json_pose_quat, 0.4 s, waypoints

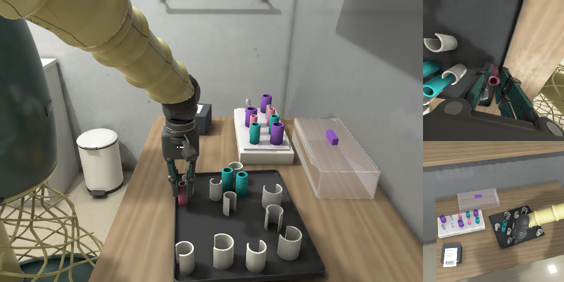R 532 -239 64, -1 1 -100, -99 13 1, 19. Base. Camera 488 -894 526, 15 87 -47, 99 -17 0
{"arm": {"position": [0.532, -0.239, 0.064], "rotation": [0.001, 0.661, -0.751, -0.004], "gripper": 0.019}, "base": [0.000, 0.000, 0.000]}

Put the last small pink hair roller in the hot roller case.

{"arm": {"position": [0.532, -0.240, 0.081], "gripper": 0.010}, "base": [0.001, 0.000, 0.000]}
